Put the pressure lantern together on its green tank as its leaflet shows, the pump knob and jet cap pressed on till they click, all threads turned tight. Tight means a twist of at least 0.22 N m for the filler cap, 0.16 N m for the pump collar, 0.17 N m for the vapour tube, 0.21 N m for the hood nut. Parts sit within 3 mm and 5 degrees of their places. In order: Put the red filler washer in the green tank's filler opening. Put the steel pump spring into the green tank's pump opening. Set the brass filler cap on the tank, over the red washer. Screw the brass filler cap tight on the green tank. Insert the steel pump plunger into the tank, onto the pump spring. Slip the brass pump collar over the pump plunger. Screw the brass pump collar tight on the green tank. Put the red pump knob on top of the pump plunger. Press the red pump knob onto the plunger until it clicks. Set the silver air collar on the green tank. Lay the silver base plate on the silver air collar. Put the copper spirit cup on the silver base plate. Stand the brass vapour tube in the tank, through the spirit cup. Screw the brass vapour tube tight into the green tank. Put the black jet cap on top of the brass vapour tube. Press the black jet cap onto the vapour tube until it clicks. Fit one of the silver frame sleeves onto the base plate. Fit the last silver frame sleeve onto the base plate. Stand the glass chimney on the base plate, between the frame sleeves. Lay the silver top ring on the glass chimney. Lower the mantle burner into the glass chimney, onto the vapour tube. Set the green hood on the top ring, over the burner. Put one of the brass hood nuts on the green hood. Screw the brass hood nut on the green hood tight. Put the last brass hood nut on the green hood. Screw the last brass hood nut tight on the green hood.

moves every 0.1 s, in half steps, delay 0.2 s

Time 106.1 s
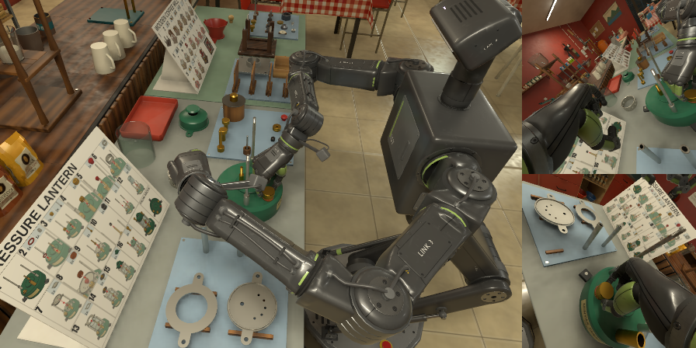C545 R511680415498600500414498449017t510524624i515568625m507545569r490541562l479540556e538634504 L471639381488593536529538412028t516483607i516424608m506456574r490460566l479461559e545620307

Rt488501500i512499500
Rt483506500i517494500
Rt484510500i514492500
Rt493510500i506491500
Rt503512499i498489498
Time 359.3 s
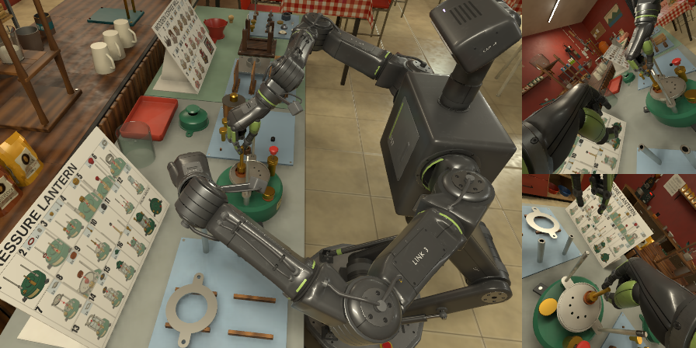C545 R492653427495600498406495465000t509539624i521554625m506544569r490542561l478541556e542608511 L471640381488592537529539413024t515480624i515426625m507456574r490460566l478461560e543628308

Rt510510496
Rr500500501
Rt506499500i499501500
Rt505496500i499504500
Rt504495500i499505500
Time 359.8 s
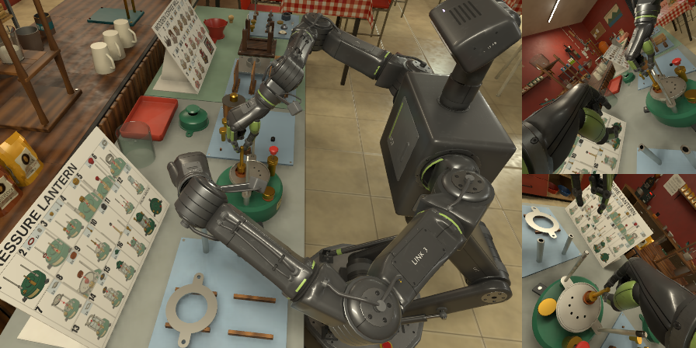C545 R492653428495600498406495466000t513537624i516556625m506545569r490542562l478541556e542608511 L471640381488592537529539413024t515480624i515426625m507456574r490460566l479461560e543628308

Rt499497500i502503500
Rt493499500i507501500
Rt489503500i510497500
Rt490506500i509495500
Rt496507500i504494499
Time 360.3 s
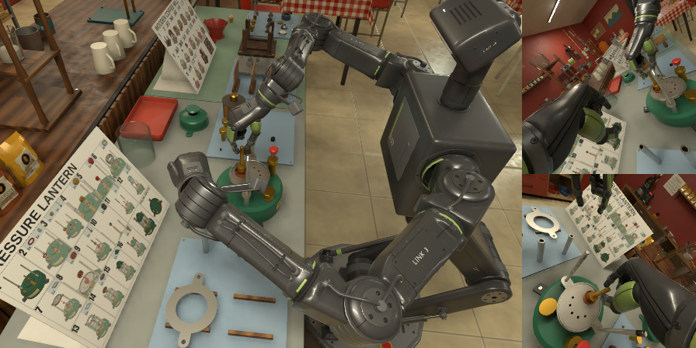C545 R492653428495600498406495466005t512533624i521561626m506545570r490542562l478541556e542608511 L471639381488592537529539413024t515480624i515426625m507456574r490460566l479461560e543628308

Rt504509499i498492498
Rt509510498i495489497
Rt510506499i495492498
hold
Ri497494498
